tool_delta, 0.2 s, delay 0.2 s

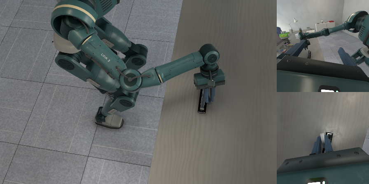R 163 1188 666, 3 92 -38, -98 -4 -18, 12. L 98 937 1098, -41 7 -91, -86 31 41, 110. Camera 1270, -9 85 51, 99 10 0

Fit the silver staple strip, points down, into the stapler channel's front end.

R463503496484495537497 L500500500
